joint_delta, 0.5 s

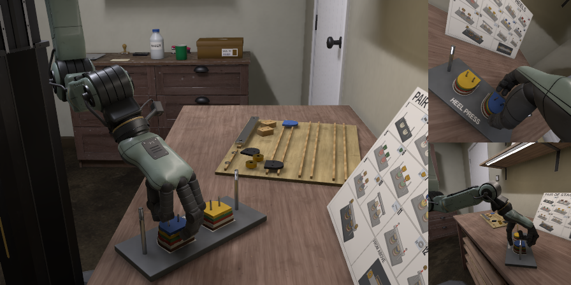R joints 46 2 102 13 -69 -21, 475 -316 57, 0 0 -100, 90 -43 0, 62, tips 19 15 149, 31 97 150, 8 96 150, -13 49 77. Torso joints 752. Base. Camera 737 -925 452, -27 90 -35, 96 28 -2

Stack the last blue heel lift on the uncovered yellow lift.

R490505566492432521501t500500500i500500500m500500500r500500502 B500500500
